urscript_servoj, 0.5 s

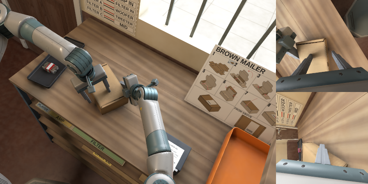R joints 90 8 -88 71 -69 46 -119, 706 218 25, 9 76 -65, -7 -64 -76, 0. L joints 118 44 -104 117 99 -81 -25, 572 201 65, 22 -2 -98, -97 10 -22, 86. Torso joints 506. Base. Camera 334 -271 888, 40 39 -83, 79 -60 10
servoj([1.5768, 0.1350, -1.5387, 1.2395, -1.2008, 0.8004, -2.0806]) # right
rq_move(255) # right
servoj([2.0591, 0.7626, -1.8132, 2.0391, 1.7209, -1.4114, -0.4331]) # left
rq_move(84) # left
set_torso([0.506])
set_base([0.000, 0.000, 0.0000])

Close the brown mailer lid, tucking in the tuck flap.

servoj([1.6498, 0.2297, -1.4828, 1.2904, -1.1544, 0.8756, -2.0556]) # right
servoj([2.1158, 0.7709, -1.7776, 1.9484, 1.8223, -1.4813, -0.3532]) # left
rq_move(91) # left
set_base([0.000, 0.000, -0.0002])
